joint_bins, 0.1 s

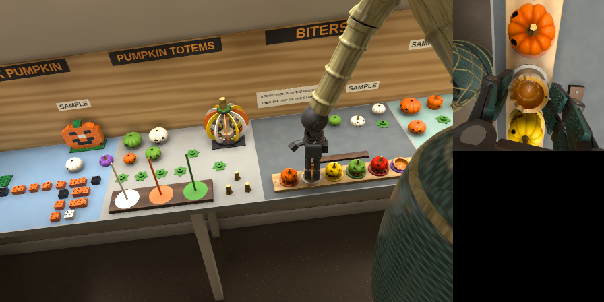R joints 129 13 17 121 -66 -23 20, 605 -160 61, 0 0 -100, 70 -71 0, 58. Torso joints 690. Base. Camera -64 557 1054, 65 -37 -67, -58 -81 -12

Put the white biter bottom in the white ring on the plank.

127 127 127 128 127 130 129 119 128 128 128 128
